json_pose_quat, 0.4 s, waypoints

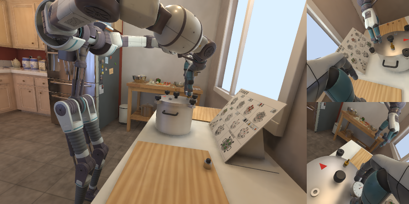R 686 -66 1090, 0 0 -100, -6 100 0, 46, tips 21 25 153, 34 91 155, 9 91 155. L 690 253 1150, -1 0 -100, -62 78 0, 37, tips 21 -19 154, 21 -97 155, 9 -55 93. Base. Camera 646 -895 1213, -18 96 -24, 98 20 8
{"right": {"position": [0.686, -0.066, 1.090], "rotation": [0.002, 0.032, -0.999, 0.001], "gripper": 0.046, "thumb": [0.021, 0.025, 0.153], "index": [0.034, 0.091, 0.155], "middle": [0.009, 0.091, 0.155]}, "left": {"position": [0.690, 0.253, 1.150], "rotation": [0.003, 0.330, -0.944, 0.000], "gripper": 0.037, "thumb": [0.021, -0.019, 0.154], "index": [0.021, -0.097, 0.155], "middle": [0.009, -0.055, 0.093]}, "base": [0.000, 0.000, 0.000]}

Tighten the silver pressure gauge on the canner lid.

{"right": {"position": [0.688, -0.065, 1.091], "rotation": [0.004, 0.435, -0.900, 0.002], "thumb": [0.021, 0.024, 0.153], "middle": [0.009, 0.092, 0.154]}, "left": {"position": [0.691, 0.253, 1.150], "rotation": [0.004, 0.330, -0.944, 0.001], "gripper": 0.036, "index": [0.021, -0.096, 0.155], "middle": [0.009, -0.054, 0.093]}}
